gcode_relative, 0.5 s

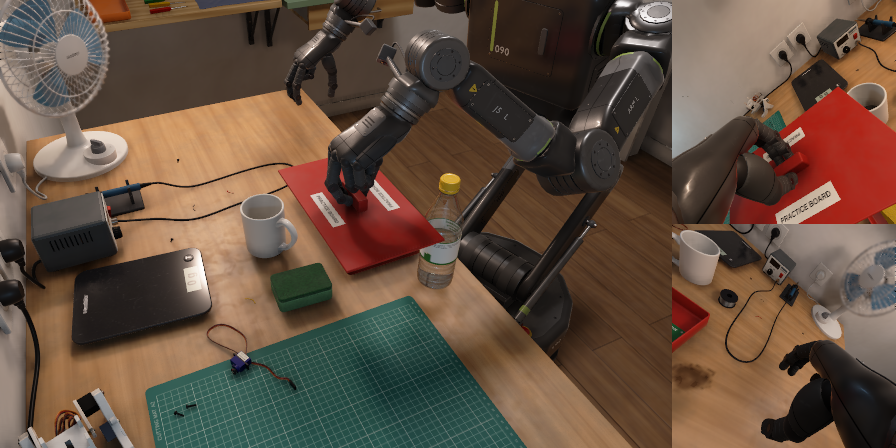R 397 -317 142, 2 0 -100, 95 -30 2, 66, tips 15 6 125, 24 87 126, 7 87 125, -10 40 66, -21 39 59. L 652 88 212, 4 0 -100, -95 31 -3, 10, tips 16 -33 124, 23 -59 125, 7 -58 125, -10 -42 56, -22 -41 51. Base. Camera 1092 549 677, -51 -58 -64, -75 66 0

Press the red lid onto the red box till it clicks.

T1 G91 G1 X0.0 Y-0.3 Z-0.1 A0.0 B0.0 C0.0 S66.6
T2 G91 G1 X-38.2 Y-106.3 Z-5.4 A0.0 B-0.4 C-0.6 S0.0
